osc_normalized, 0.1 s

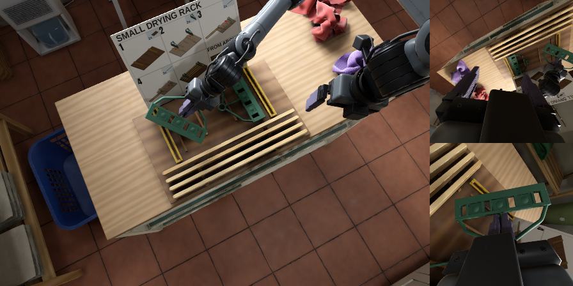R 663 -175 1033, 68 -5 -73, 59 -56 58, 7. L 385 73 1288, 2 -13 -99, 81 -58 9, 94. Base. Camera 732 174 1880, -12 -24 -96, -89 45 0

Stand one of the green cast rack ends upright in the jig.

[0.021, 0.000, 0.039, -0.167, -0.001, 0.147, 1.00, 0.000, 0.000, 0.000, 0.000, 0.000, 0.000, -1.00, 0.000, 0.000, 0.000]
